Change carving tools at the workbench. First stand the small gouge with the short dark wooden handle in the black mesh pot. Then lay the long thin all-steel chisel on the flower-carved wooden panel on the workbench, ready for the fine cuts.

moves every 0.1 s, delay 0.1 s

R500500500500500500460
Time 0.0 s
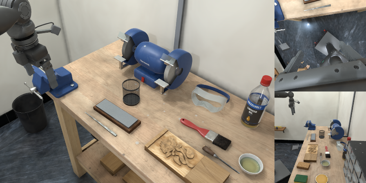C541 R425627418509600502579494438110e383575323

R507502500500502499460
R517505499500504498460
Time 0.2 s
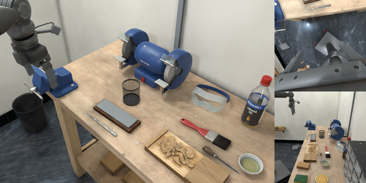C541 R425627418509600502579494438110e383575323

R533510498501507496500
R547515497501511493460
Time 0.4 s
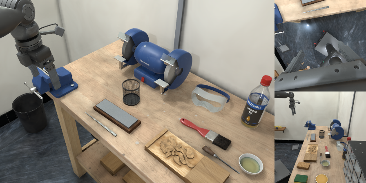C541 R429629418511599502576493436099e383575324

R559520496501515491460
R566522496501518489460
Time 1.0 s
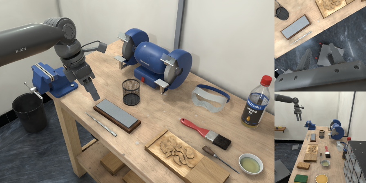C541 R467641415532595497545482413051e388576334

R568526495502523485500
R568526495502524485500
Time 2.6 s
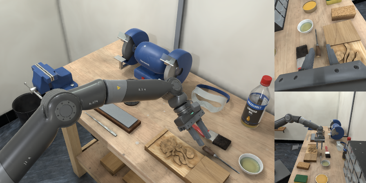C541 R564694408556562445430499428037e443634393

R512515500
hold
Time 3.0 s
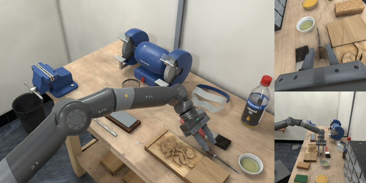C541 R568699407556561445430500429037e449643393

hold
R499507502
R499513504
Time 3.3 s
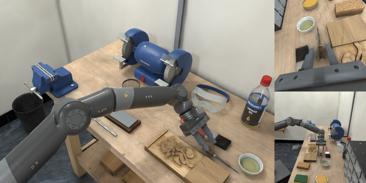C541 R568699407556561445430500429037e448643393

R499517504
R500515502
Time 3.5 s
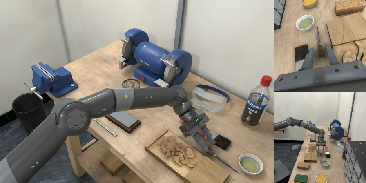C541 R568702408556562445430500429037e449644394

R500513500
R500509500
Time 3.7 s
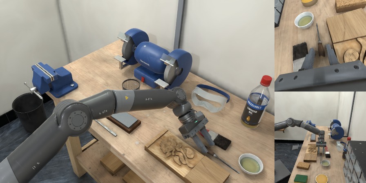C541 R568705409556561445430500429037e449646394

hold
hold
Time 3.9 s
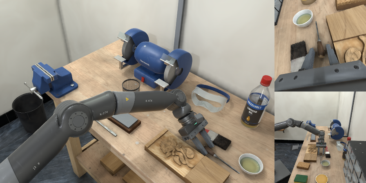C541 R568707409556561445430500429037e449647395

R500500500500500501463
hold
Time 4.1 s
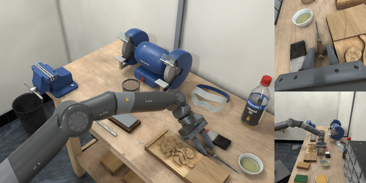C541 R568707409556561445430500429037e449647395

R500500499
hold
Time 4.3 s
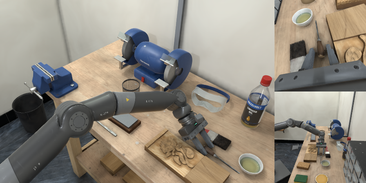C541 R568707409556562445430500429036e449647394

hold
hold
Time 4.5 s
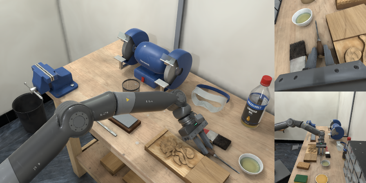C541 R568707409556562445430500429021e449647394

hold
hold
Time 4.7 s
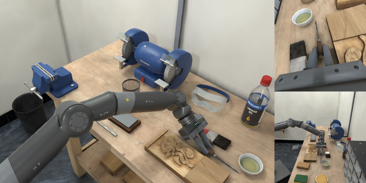C541 R568707409556562445430500429020e449647394

R498489502500500499500
R495477506502501498500
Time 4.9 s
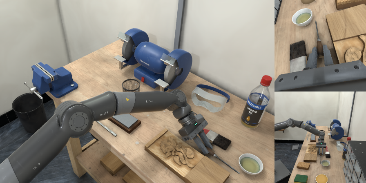C541 R568707409556562445430500429020e449647394

R488464515509503495500
R481458524516506491500
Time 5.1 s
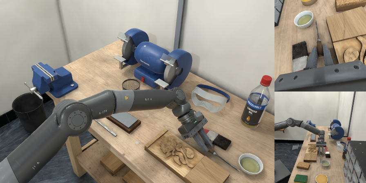C541 R567703410557562445430501429020e448645394

R472453535521508488500
R466455541525510488500
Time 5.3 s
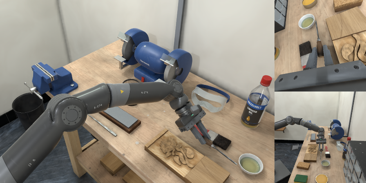C541 R564695414558564450428513432019e444638394

R463456544528511488500e463466504
R462457544530513489500
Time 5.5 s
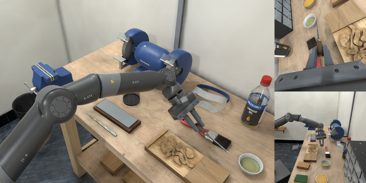C541 R557686422561566457425530441019e437630395

R461459545531514490500
R461460542532516492500
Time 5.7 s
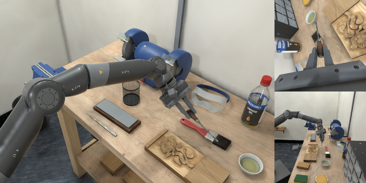C541 R549677431563569466424547455019e429624396

R461462540533517493500
R461463538534517494500
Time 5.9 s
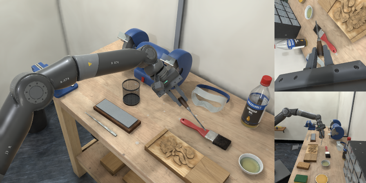C541 R541669440565572475424560475019e423618395

R460465535534517496500
R460467532534518497500
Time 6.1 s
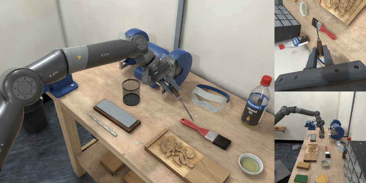C541 R534662448566574485425567500019e416614394

R460471529534518499500
R459475528534518500500
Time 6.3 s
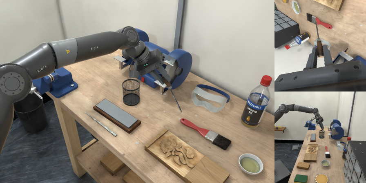C541 R526655454566575495428565525019e410609393

R458479525534517502500
R455484524534517503500
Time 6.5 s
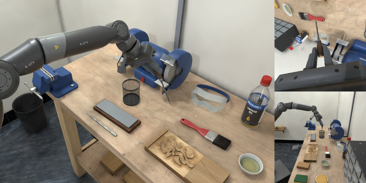C541 R518650460567575504433557548019e404604390

R453490523534517505500
R452496525533516507500
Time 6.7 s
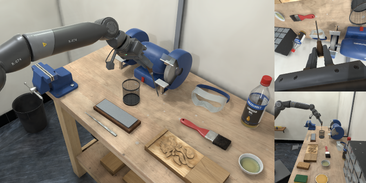C541 R509646465566573515439542568019e397600388

R454504525528513507500
R459509524522510506500e471497498
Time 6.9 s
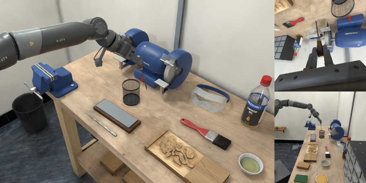C541 R499645470565572524446521582019e390597385

R468512520513506504500e478503504
R479509515
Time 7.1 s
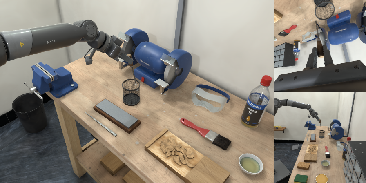C541 R490647475564570531452505588019e384596384

R490505509
hold
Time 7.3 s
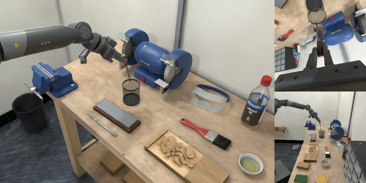C541 R486649478564569533454500589019e381597385

hold
hold
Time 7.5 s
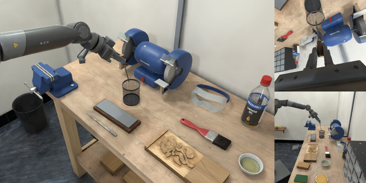C541 R485649480564569533454500589019e380598386

hold
R501509500
R501520500
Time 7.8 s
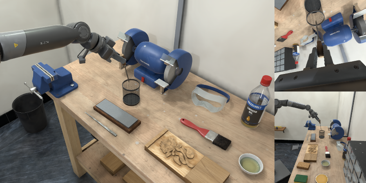C541 R485649479564569533454500589019e380598386

R500532499
R500537499
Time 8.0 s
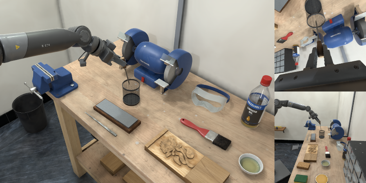C541 R485654480564569533454500589019e380598387

R500538499
R500534499501500500500
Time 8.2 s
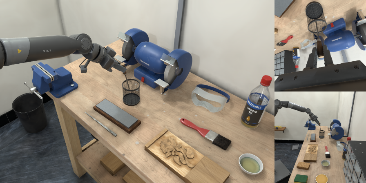C541 R485662479564569533454500589019e380600389

R500528499
R500524499
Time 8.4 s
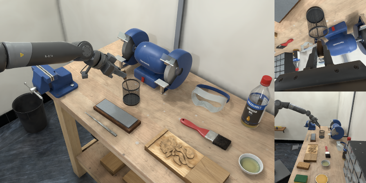C541 R485669479564569534454500589019e379601390

R500517499
R499512499
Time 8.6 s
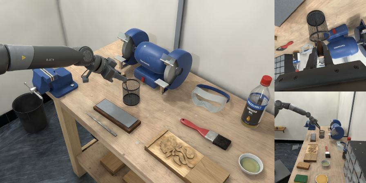C541 R485674479564569534454500589019e379602392

R500506500
hold
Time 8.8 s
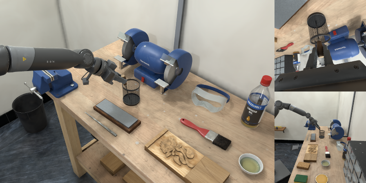C541 R485676479564569534454500589019e379603393

R500500500
hold
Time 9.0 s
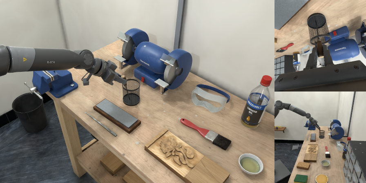C541 R485676479564569534454500589019e379603393

hold
R500499500500500500518
hold
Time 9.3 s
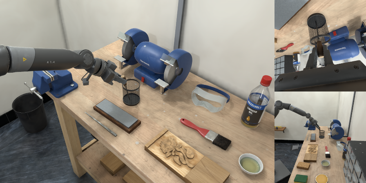C541 R485676479564569534454500589019e379603393

hold
hold
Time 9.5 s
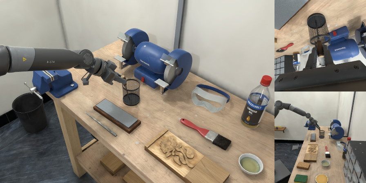C541 R485676479564569534454500589026e379603393

hold
hold
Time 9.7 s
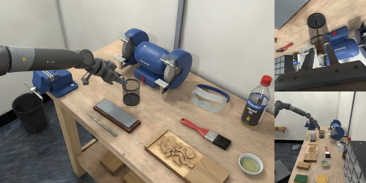C541 R485676479564569534454500589037e379603393

R497496498
R492487495
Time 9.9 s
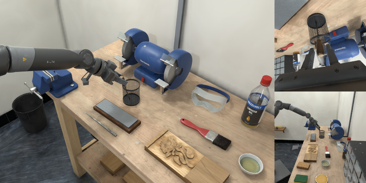C541 R485676479564569534454500589037e379603393

R484476490498499499500
R477468484493497498500
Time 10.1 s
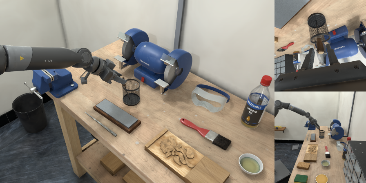C541 R483673478564569534454500589037e378602391

R473469478485493496500
R474478473476489494500
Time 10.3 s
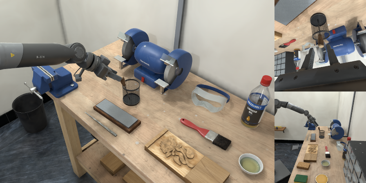C541 R478666474564570532451506587037e374599387

R477489471469485493483
R481498471466483493500
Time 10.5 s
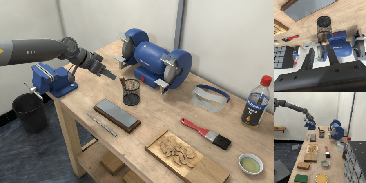C541 R473662469565572524445523580037e371595382

R484505471465483495500
R486511473465482497500
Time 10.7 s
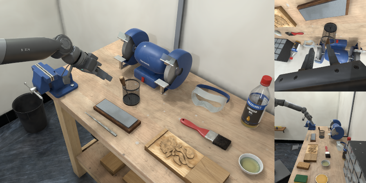C541 R469662463566574515437543565037e369594379

R489514475465482499500
R491517477465481501500
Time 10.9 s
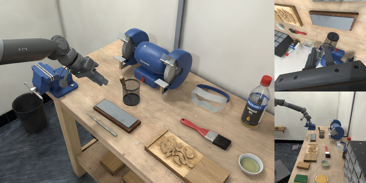C541 R466665458566575505431557544020e368593378

R493519479465481502500e503505508
R495520481466481504500e503507511
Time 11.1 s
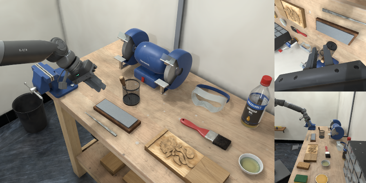C541 R464668453565576495426565520020e369593378

R495522483466482505500
R497522484466483506500
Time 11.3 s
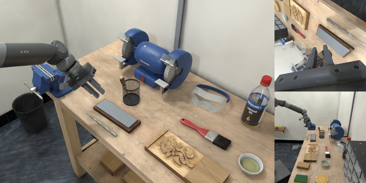C541 R463672450564575486424564494020e370594380

R498524487466483507500
R500525488467483509500
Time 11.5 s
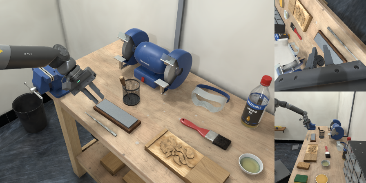C541 R463677446564573476423557470020e371596384

R501528490468484511500
R502530491468485513500
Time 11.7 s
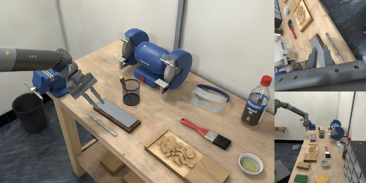C541 R463682444562571467425542450020e373599388

R503531492470487514500
R503530493475490513500
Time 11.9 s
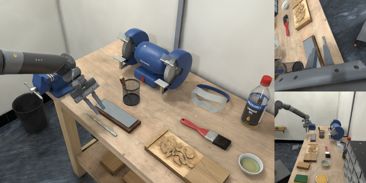C541 R463689443559568457427522435020e376603393

R503528495483493509500
R503526496492496505500
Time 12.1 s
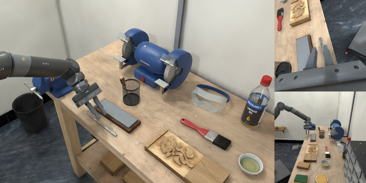C541 R464695441557565450431505428020e379608397

R503519497
hold
